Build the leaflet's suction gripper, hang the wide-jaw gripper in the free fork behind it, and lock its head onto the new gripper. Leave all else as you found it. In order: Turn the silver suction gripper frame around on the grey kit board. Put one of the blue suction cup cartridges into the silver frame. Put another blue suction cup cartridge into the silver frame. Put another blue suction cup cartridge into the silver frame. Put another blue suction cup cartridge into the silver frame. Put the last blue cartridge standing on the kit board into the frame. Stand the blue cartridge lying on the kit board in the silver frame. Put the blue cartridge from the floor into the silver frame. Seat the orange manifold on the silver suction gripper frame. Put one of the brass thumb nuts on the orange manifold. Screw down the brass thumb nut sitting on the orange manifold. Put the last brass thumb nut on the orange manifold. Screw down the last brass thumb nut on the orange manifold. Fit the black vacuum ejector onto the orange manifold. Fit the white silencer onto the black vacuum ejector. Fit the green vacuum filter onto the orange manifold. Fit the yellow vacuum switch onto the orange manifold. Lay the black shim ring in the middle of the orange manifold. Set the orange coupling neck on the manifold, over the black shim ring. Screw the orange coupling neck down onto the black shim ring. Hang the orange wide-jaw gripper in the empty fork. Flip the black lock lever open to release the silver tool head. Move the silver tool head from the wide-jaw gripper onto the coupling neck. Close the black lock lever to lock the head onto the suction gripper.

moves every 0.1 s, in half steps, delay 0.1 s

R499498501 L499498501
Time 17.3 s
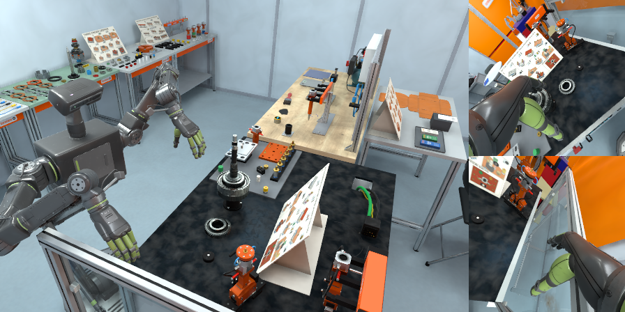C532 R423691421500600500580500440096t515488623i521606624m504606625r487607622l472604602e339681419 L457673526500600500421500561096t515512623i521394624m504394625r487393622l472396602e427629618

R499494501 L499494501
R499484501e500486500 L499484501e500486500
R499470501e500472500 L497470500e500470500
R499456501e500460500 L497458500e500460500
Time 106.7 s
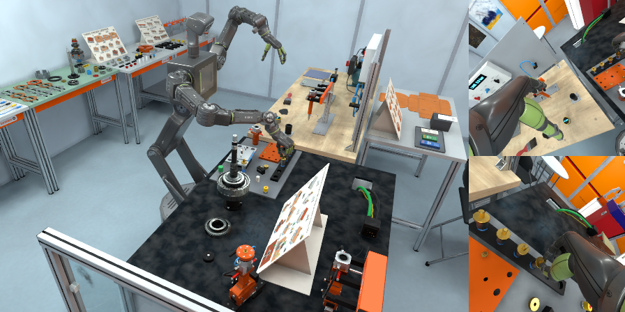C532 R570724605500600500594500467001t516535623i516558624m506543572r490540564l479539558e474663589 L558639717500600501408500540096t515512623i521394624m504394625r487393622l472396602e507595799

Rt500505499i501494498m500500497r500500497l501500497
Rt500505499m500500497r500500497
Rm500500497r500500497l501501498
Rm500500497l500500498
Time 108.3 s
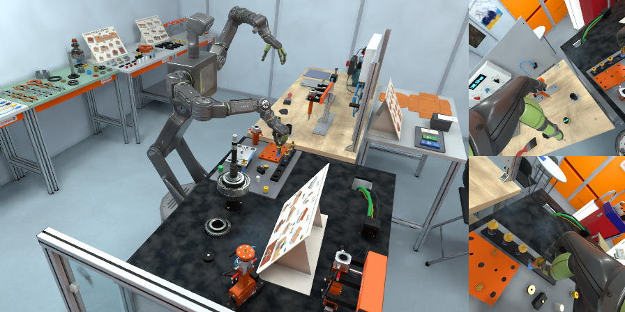C532 R563709609500600500594499467000t515536623i517557624m507545562r490542556l478541551e468655584 L558639717500600501408500540096t515512623i521394624m504394625r487393622l472396602e507596799

R409478552t501506499i501493498
R410488554e466492485
R413500551e470494490
R423510544t501508498
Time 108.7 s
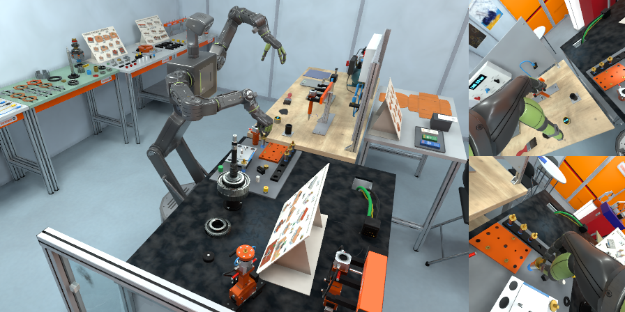C532 R542703621501600499594499467000t515536624i516556625m507545562r490543556l478541551e458653580 L558639717500600501408500540096t515512623i521394624m504394625r487393622l472396602e507595799

R450526529
R479530512
R496522504
R499508501501500501500
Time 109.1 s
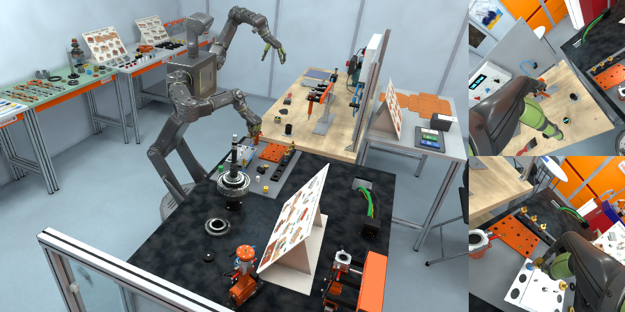C532 R531708627500600500594499467000t515536624i516556625m507545562r490543556l478541551e455655579 L558639717500600501408500540096t515512623i521394624m504394625r487393622l472396602e507595799

R499500501
hold
hold
R504502499
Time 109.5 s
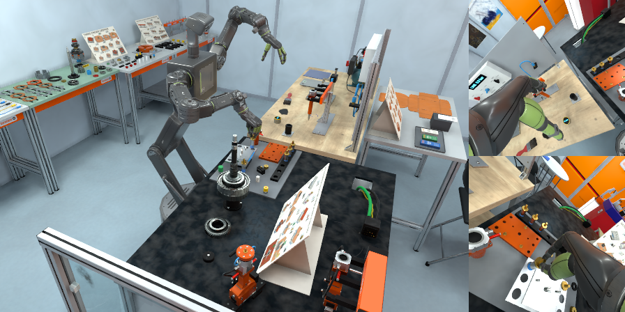C532 R531709627500600500594500467000t515536624i516556625m507545562r490543556l478541551e455655579 L558639717500600501408500540096t515512623i521394624m504394625r487393622l472396602e507595799

R510506496
R509506497
R503504500
R499504501
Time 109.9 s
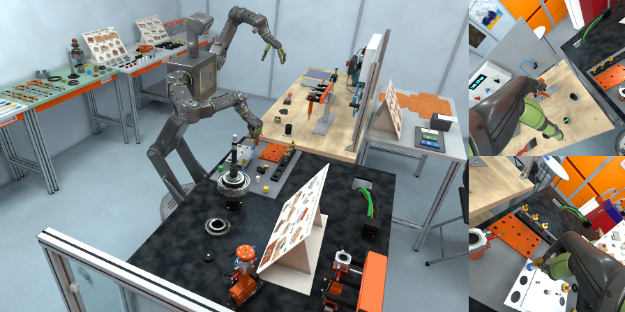C532 R533710627500600500594500467000t515536624i516556625m507545562r490543556l478541551e456656579 L558639717500600501408500540096t515512623i521394624m504394625r487393622l472396602e507595799

R497506500
R497508500
R497508500
R497504500
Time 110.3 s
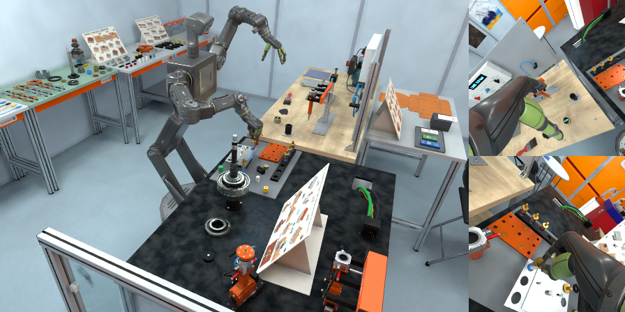C532 R533712627500600500594500467000t515536624i516556625m507545562r490543556l478541551e456657579 L558639717500600501408500540096t515512623i521394624m504394625r487393622l472396602e507595799

hold
R499498501
R499498501
hold
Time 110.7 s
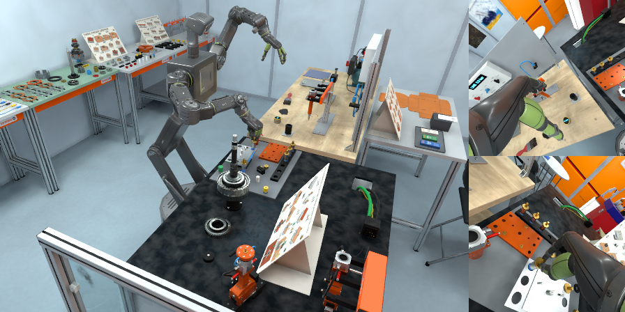C532 R533713627500600500594500467000t515536624i516556625m507545562r490543556l478541551e456657579 L558639717500600501408500540096t515512623i521394624m504394625r487393622l472396602e507595799

hold
R497514500
R494532500
R493544501
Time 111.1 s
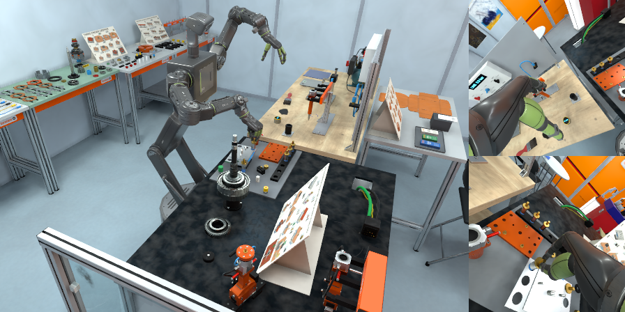C532 R533715627500600500594500467000t515536624i516556625m507545562r490543556l478541551e456658579 L558639717500600501408500540096t515512623i521394624m504394625r487393622l472396602e507595799

R493546501e501514501
R496534501t500503499i501496499r500501500e500510500
R497520500t500499500i500499500m500500501
Rt500498501i500501501m500499503r500500502l501500501
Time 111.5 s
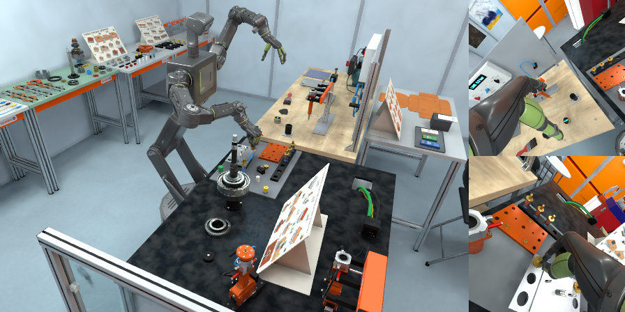C532 R532724627500600500594500467000t515541623i517552624m507545562r490543556l478541551e456661580 L558639716500600501408500540096t515512623i521394624m504394625r487393622l472396602e507595799

R497502503i499500500m500499504r500499503l501499502
Rt501501500
Rt501502499i500498499m500500501
hold
